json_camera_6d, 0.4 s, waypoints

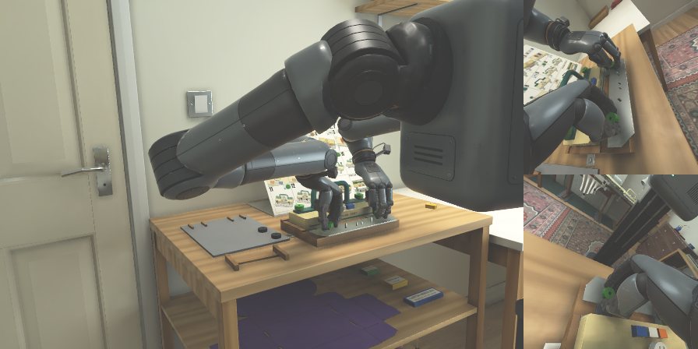R 317 99 1090, 5 98 18, 17 17 -97, 20, tips 16 26 123, 25 63 125, 6 63 125, -13 40 66. L 168 121 1011, 4 98 19, -64 17 -75, 19, tips 17 -29 124, 25 -64 125, 6 -65 124, -13 -40 66. Base. Camera 356, -4 -98 -18
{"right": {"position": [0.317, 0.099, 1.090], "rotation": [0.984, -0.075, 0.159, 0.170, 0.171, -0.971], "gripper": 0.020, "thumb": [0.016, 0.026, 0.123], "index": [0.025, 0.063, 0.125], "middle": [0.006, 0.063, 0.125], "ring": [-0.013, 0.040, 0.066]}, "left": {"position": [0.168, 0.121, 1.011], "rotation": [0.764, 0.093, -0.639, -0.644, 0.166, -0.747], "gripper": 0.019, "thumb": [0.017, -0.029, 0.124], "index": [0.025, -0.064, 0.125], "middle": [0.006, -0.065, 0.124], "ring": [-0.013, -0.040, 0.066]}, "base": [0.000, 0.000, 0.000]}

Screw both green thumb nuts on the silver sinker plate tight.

{"right": {"position": [0.318, 0.100, 1.090], "rotation": [0.795, 0.068, -0.603, -0.604, 0.176, -0.777], "gripper": 0.002, "thumb": [0.021, 0.058, 0.112], "index": [0.024, 0.047, 0.119], "middle": [0.006, 0.050, 0.118], "ring": [-0.013, 0.040, 0.061]}, "left": {"position": [0.165, 0.120, 1.013], "rotation": [0.055, 0.185, -0.981, -0.998, 0.045, -0.048], "gripper": 0.002, "thumb": [0.019, -0.056, 0.112], "index": [0.024, -0.049, 0.119], "middle": [0.006, -0.051, 0.118], "ring": [-0.013, -0.040, 0.061]}, "base": [0.000, 0.000, 0.000]}
